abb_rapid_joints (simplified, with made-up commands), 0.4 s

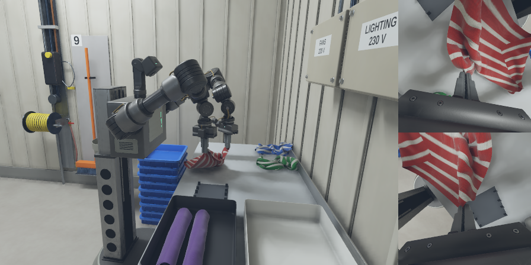R joints 126 12 -107 123 -64 24 127, 406 -80 161, 2 1 -100, 96 -27 1, 3. L joints 120 7 -112 98 -68 26 45, 508 60 150, 2 0 -100, -70 71 -2, 2. Torso joints 624. Base. Camera 580 -1249 558, -17 95 -25, 98 17 1
T_ROB_R: MoveAbsJ [125.5,12.4,-106.5,122.9,-63.7,23.5,126.6], v10, fine, tool0;
T_ROB_R: g_MoveTo 2.6;
T_ROB_L: MoveAbsJ [120.3,6.9,-111.8,98.3,-67.8,25.9,45.4], v10, fine, tool0;
T_ROB_L: g_MoveTo 2.3;
Set_torso [624.2];
Set_base [0.0,0.0,0.0];

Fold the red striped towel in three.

T_ROB_R: MoveAbsJ [134.1,13.0,-103.6,119.9,-66.3,31.0,118.6], v200, fine, tool0;
T_ROB_R: g_MoveTo 4.4;
T_ROB_L: MoveAbsJ [130.7,14.3,-110.2,107.2,-69.2,30.0,64.5], v300, fine, tool0;
T_ROB_L: g_MoveTo 0.0;
Set_torso [623.2];
